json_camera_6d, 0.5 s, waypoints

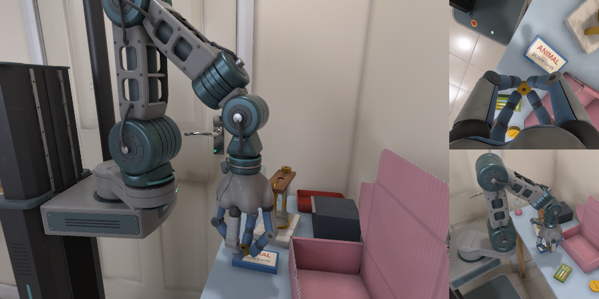R 37 192 522, 0 97 25, 91 11 -40, 23, tips 0 -21 156, 20 0 157, 0 21 157, -21 0 157. Base. Camera 406, 0 -97 -26
{"arm": {"position": [0.037, 0.192, 0.522], "rotation": [0.415, -0.229, 0.881, 0.910, 0.106, -0.401], "gripper": 0.023, "thumb": [0.000, -0.021, 0.156], "index": [0.020, 0.000, 0.157], "middle": [0.000, 0.021, 0.157], "ring": [-0.021, 0.000, 0.157]}, "base": [0.000, 0.000, 0.000]}

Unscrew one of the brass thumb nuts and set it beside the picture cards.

{"arm": {"position": [0.025, 0.253, 0.521], "rotation": [0.935, -0.092, 0.342, 0.354, 0.238, -0.904], "gripper": 0.008, "thumb": [0.000, -0.013, 0.153], "index": [0.006, 0.000, 0.150], "middle": [0.000, 0.005, 0.150], "ring": [-0.007, 0.000, 0.150]}, "base": [0.000, 0.000, -0.001]}
